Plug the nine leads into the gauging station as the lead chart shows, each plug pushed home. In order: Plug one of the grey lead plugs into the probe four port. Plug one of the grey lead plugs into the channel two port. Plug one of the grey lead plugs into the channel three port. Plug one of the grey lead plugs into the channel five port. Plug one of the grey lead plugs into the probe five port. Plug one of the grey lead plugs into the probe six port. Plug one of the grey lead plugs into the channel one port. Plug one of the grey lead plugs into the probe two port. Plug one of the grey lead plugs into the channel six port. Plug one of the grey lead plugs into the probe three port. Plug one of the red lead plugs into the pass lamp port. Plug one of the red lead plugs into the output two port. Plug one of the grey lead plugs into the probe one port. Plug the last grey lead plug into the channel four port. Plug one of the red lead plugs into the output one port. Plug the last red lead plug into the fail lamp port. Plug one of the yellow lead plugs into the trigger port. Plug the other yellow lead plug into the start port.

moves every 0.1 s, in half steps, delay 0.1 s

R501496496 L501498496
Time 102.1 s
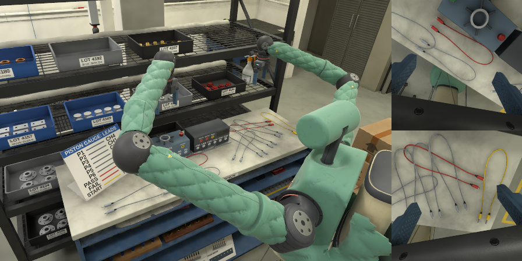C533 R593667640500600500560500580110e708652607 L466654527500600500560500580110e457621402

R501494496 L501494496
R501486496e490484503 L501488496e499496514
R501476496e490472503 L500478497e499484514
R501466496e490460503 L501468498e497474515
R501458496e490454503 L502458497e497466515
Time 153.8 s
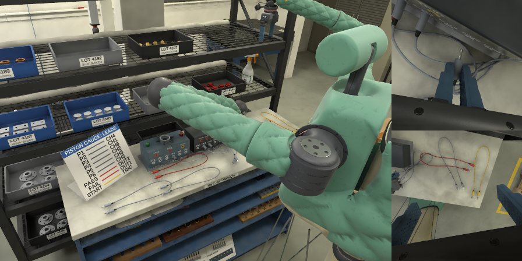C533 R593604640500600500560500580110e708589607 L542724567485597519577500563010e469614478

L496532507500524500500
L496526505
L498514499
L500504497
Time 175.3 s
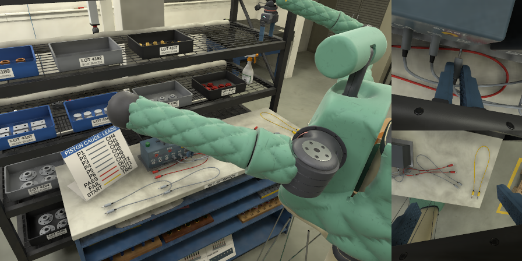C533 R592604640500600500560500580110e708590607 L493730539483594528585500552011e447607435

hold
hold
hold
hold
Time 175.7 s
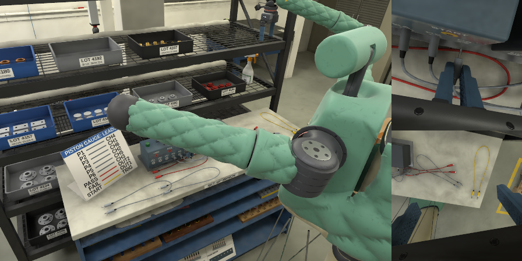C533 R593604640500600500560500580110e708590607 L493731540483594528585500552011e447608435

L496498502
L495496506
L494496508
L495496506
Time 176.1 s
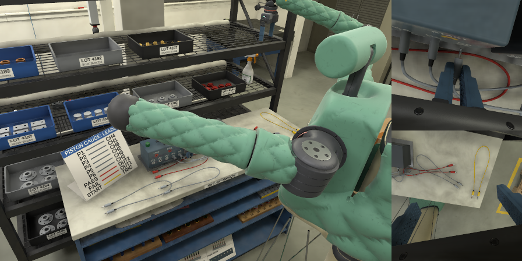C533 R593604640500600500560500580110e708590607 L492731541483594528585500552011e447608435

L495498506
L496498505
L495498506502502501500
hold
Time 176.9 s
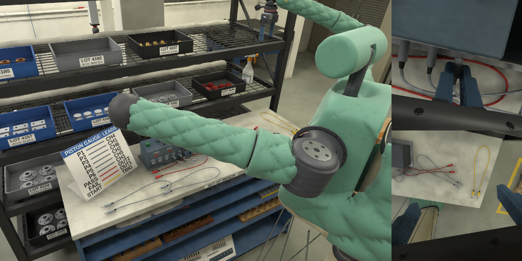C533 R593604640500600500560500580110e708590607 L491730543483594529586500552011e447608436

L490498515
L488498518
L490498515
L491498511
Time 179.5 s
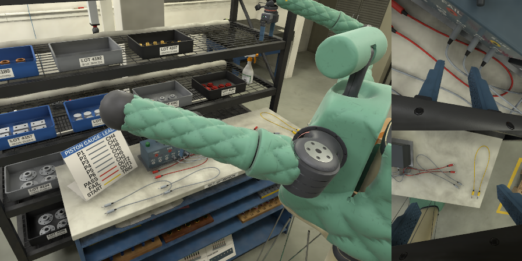C533 R593604640500600500560500580110e708590607 L484718525478597513551500586036e444601420

L463500423495426488500e488520446
L463500423497424487500e488522439
L462502420499424486500e489524429
L461508419500428487500e489526419
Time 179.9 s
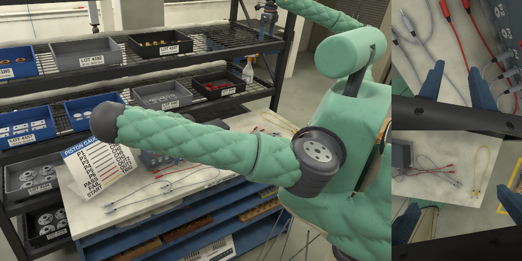C533 R593604640500600500560500580110e708590607 L476718509484599500499500600036e441604404

L463514423502436488500e492528421
L466526431502448491500e495530434
L474532447502462494500
L485536467503478497500
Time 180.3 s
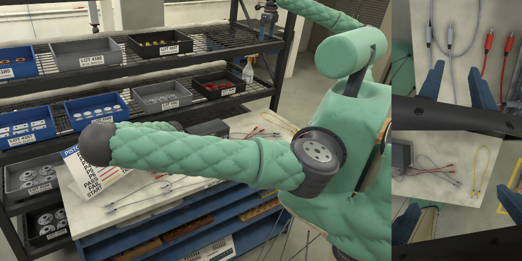C533 R593604639500600500560500580110e708590607 L469723495493600496458500591036e440609389

L496530486501490498500
L501518496
hold
L500498497
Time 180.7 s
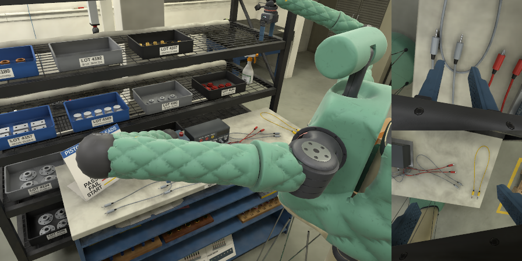C533 R593604640500600500560500580110e708590607 L468728492494600496452500587036e440612387

hold
hold
hold
L497510495494500511489
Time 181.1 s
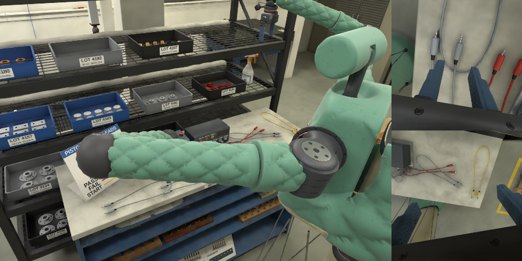C533 R593604640500600500560500580110e708590607 L467728492494600496452500588036e440612387

L494522492488500524500
L492532494484500529500e498520571
L491534492483500530500e498540563
L492530491488500524500e499540548
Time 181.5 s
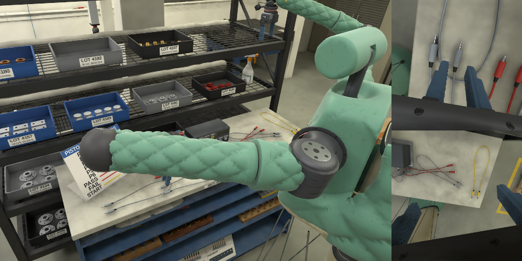C533 R593604640500600500560500580110e708590607 L466732492481598490452500588025e440613395

L492522491493502515500
L494512492496500507500
L497506495
hold
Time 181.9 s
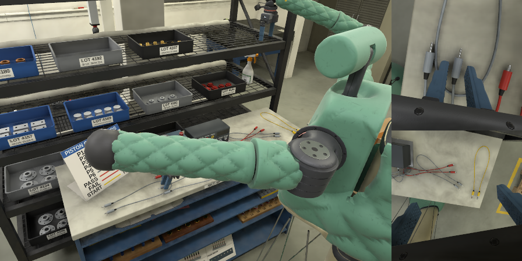C533 R592604640500600500560500580110e708590607 L464738490470594483452500588025e440618401

hold
L501498498500500500476
hold
hold
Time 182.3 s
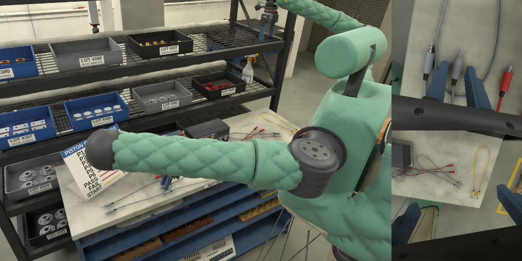C533 R593604640500600500560500580110e708590607 L464738491470594483452500587012e440618401

hold
hold
hold
hold
L501478498
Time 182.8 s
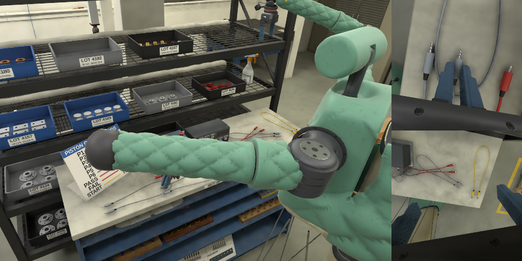C533 R593604640500600500560500580110e708590607 L464738490470594483452500587011e440618401

L504458501500504500500
L516438516502514501500
L530430533500528500500
L548434555500542500500e508458553
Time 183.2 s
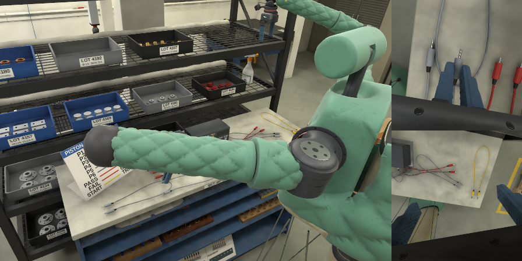C533 R593604640500600500560500580110e708590607 L467728494468594486460500592011e440612402

L562446572500554500500e510462570
L569462580500562500500e512474580
L569476577501566498500e515484577
L564486573501568498500e514488571
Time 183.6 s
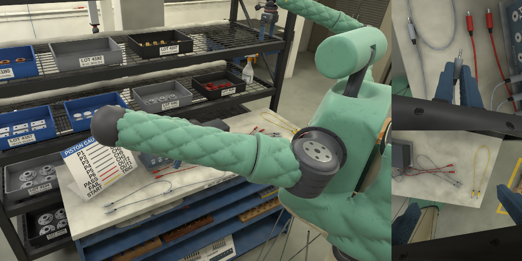C533 R593604640500600500560500580110e708590607 L479720508465594498495500600011e442606412

L565490572501568498500e515492570
L566494575501568498500e515494570
L567498576501568498500e518498572
L569498580501570498500e521498575
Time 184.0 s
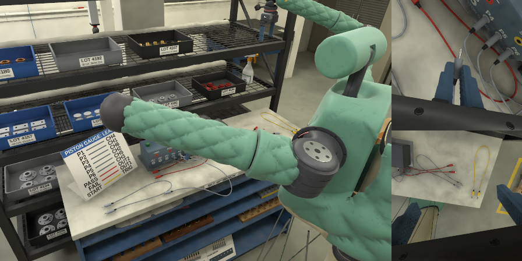C533 R593604640500600500560500580110e708590607 L492719523469594514542500591011e445603425

L569502580500566500500e523502576
L567510579500558500500e523510576
L561520574501550498500e524518574
L539534560501536498500e520528563
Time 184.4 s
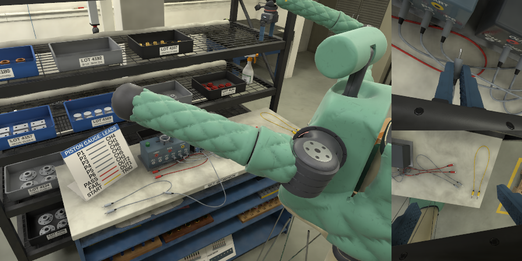C533 R593604640500600500560500580110e708590607 L506720540479594525577500563011e449602440

L517546542503524500500e515538548
L504544524503512500500
L497534510
L496514502500500500500
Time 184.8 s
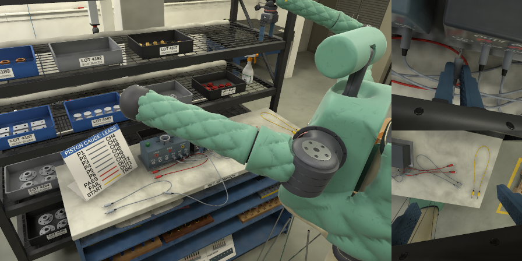C533 R592604640500600500560500580110e708590607 L510729549483594529586500551011e452608449

hold
hold
L503498497
hold
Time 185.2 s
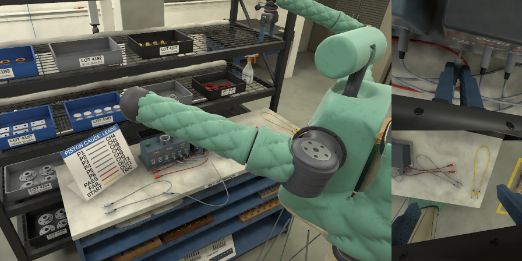C533 R593604640500600500560500580110e708590607 L509731549483594529586500551011e452609450

hold
L498498496
hold
L501498496
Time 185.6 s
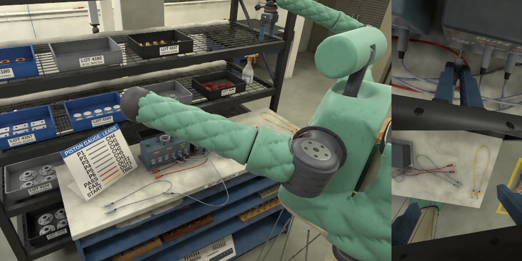C533 R593604640500600500560500580110e708590607 L509731549483594529586500551011e452609450

hold
hold
hold
L497498503
L494496508
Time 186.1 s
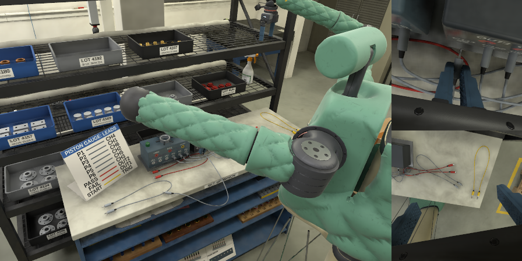C533 R593604640500600500560500580110e708590607 L509731549483594529586500551011e452609450

L494496508
L495496506
L495498506
L495498506
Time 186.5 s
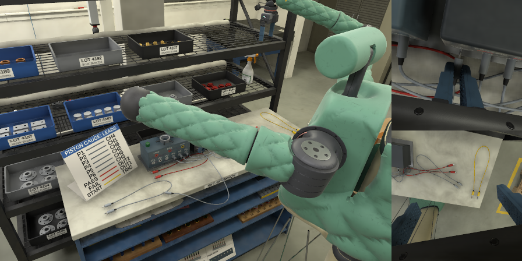C533 R593604640500600500560500580110e708590607 L508731551483594529586500551011e453609451

hold
L496498505
hold
hold
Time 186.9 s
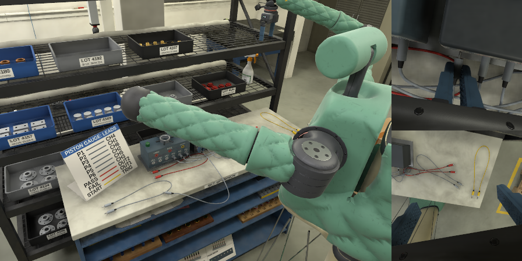C533 R593604640500600500560500580110e708590607 L507731552483594529586500551011e453609451

L495498506
L490498512
L489498517
L488498518
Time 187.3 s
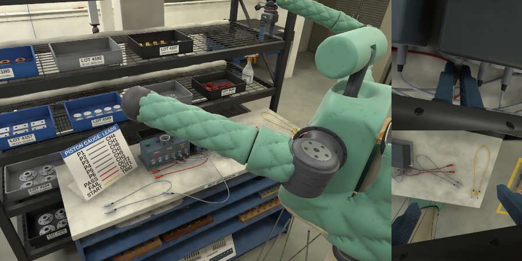C533 R593604640500600500560500580110e708590607 L507731553483594528586500551011e453609452

hold
hold
hold
hold
hold
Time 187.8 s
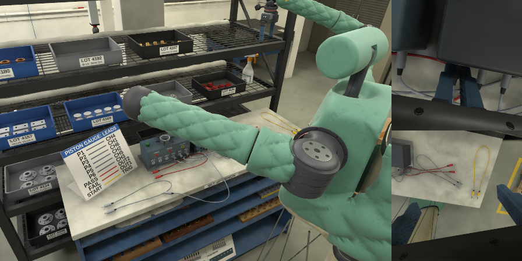C533 R593604640500600500560500580110e708590607 L506731554484595528586500551011e454609452

L497498503
L500498497504502501512
hold
hold
L503498497
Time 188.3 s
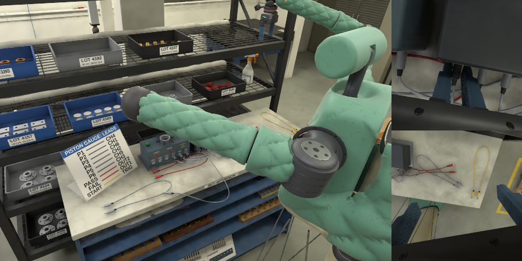C533 R592604640500600500560500580110e708590607 L506731554484594529586499550023e453610452

hold
hold
hold
hold
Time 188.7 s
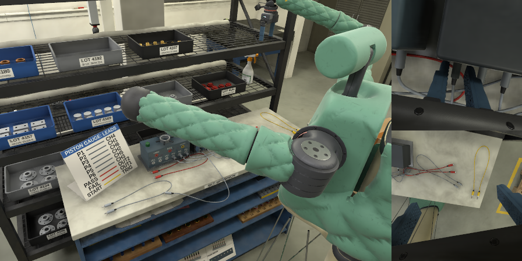C533 R593604640500600500560500580110e708590607 L506731554484594529586499550023e453610451

hold
L502480491
L504460483500498500500
L502442463498492499500
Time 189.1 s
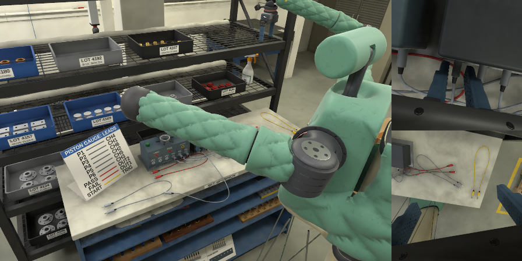C533 R592604640500600500560500580110e708590607 L506727553483594529586499551023e453607450

L494442441496486499513e489458463
L473454413494474498500e483466445
L455474391492464494500e475480423
L444492382490456490500e470496408
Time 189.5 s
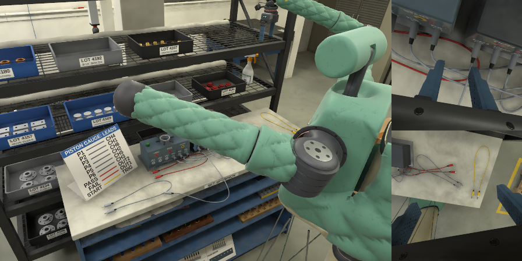C533 R593604640500600500560500580110e708590607 L503719540481595524579500562036e450601442

L442498382490452490500e474504409
L441500379489448488500e475506402
L446500380489446488500e477508398
L446500383492448488500e482512392
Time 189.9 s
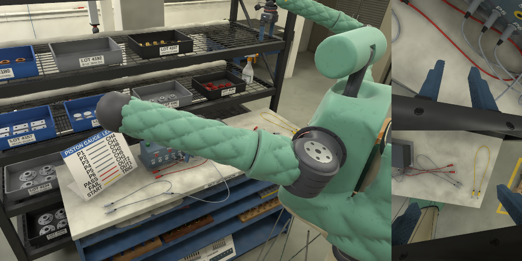C533 R592604640500600500560500580110e708590607 L490718513483598510549499587036e443600414

L444504382493450486500e487516386
L444510382495454488500e491520381
L448514387496458489500e496526382
L457524405496468492500e496556388
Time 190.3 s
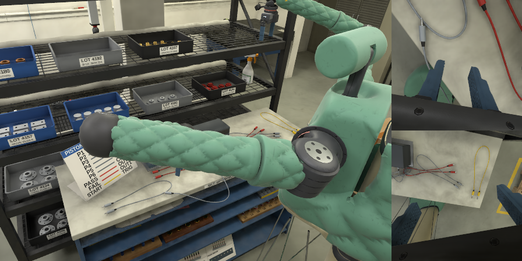C533 R593604640500600500560500580110e708590607 L480720493489599503522500598036e441601395

L466532425498478493500e500564415
L480536458498488496500e499550460
L490530484e497542487
L500518497e496530502
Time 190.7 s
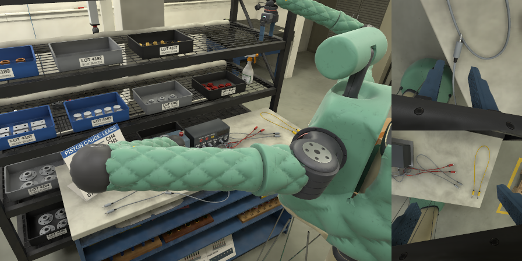C533 R593604639500600500560500580110e708590607 L474726480493600500508500600036e441611375

Le497516503
hold
hold
hold
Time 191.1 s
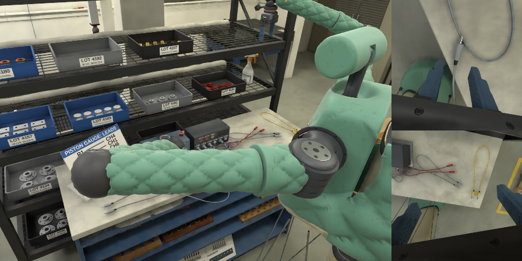C533 R593604640500600500560500580110e708590607 L474728480493600500508501600036e441615374

hold
L501498498501500511482
L501500498502500523500
L503506497503500531500
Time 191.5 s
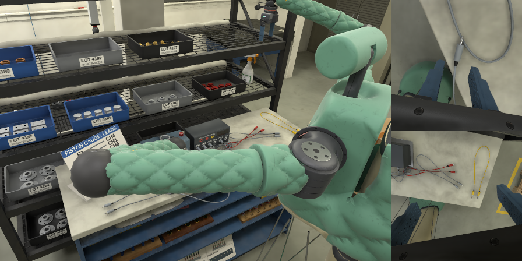C533 R593604640500600500560500580110e708590607 L474728480486599501508500600032e441615376

L500516497503502534500e493530531
L494528498503502528500e493552518
L487538497502500520500e496556517
L485536496e497538516
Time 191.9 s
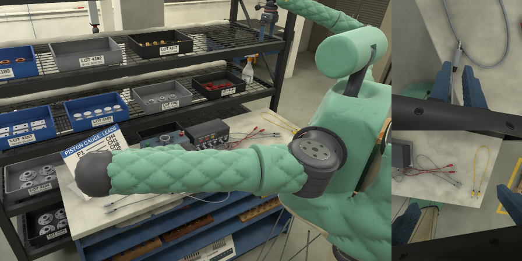C533 R593604640500600500560500580110e708590607 L473734480467595502508500600018e440623379

L488526498502500504500e500520513
L494516498e500512513
hold
L501500498
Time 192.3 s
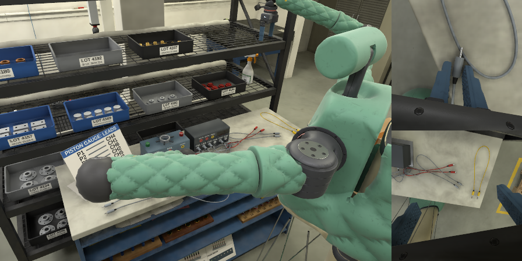C533 R593604640500600500560500580110e708590607 L471738480466594503508500600018e440625380

L500498497500500500482
hold
L500498497
hold
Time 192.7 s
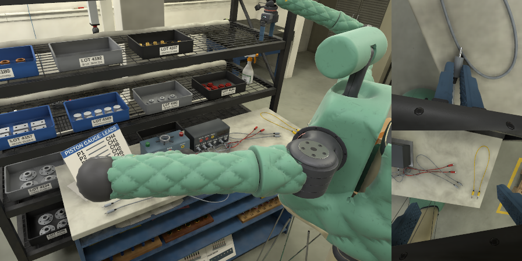C533 R593604640500600500560500580110e708590607 L471738480466594503508500600011e440625380

hold
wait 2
L517490496
L531480497500502500500
L537462505500510500500
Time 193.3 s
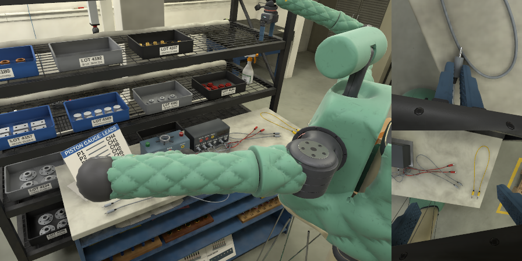C533 R593604640500600500560500580110e708590607 L472738480466594503508500600011e440625381

L531446515500520500500
L510432535500534500500
L490428554501546498500e501438514
L470438571501556498500
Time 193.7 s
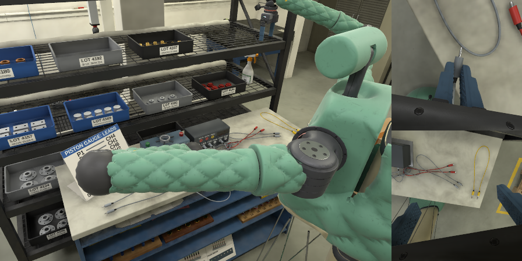C533 R593604640500600500560500580110e708590607 L478728484466594507522500598011e440620382

L462456580500560500500
L459476588500564500500
L458492589500562500500
L460508586501556498500e500490557
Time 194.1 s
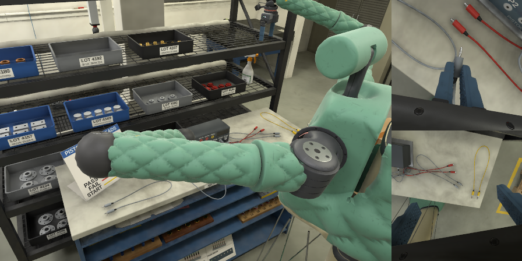C533 R593604640500600500560500580110e708590607 L470719503474594521564500577011e440608389

L464522579501548498500e499500561
L473538558502536501500e499516558
L481550539502524501500
L488546518502512501500
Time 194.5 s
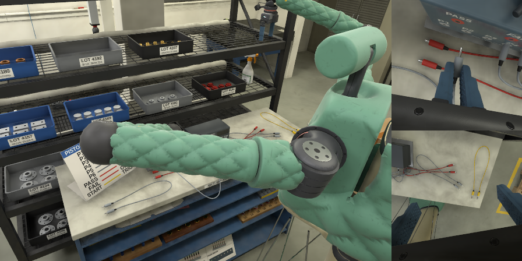C533 R593604640500600500560500580110e708590607 L463725518482594528584500554011e440610398

L494532508
L499516502
hold
hold
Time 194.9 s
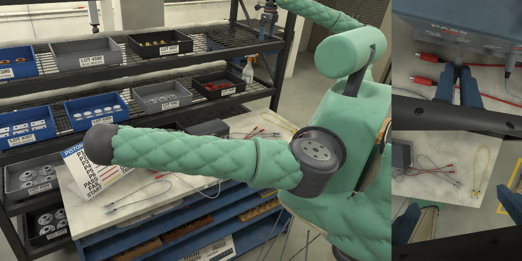C533 R593604640500600500560500580110e708590607 L462731520483594529586500551011e440613400

hold
hold
L496498502
L493496505
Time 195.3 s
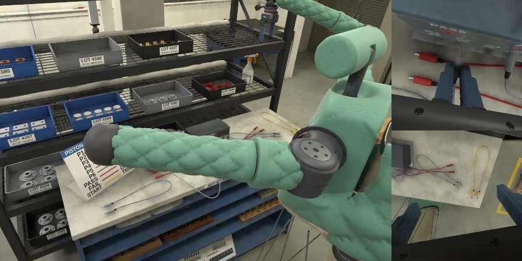C533 R593604640500600500560500580110e708590607 L462731520483594529586500551011e440613400

L492496506
L492496506
L495498506
L495498506
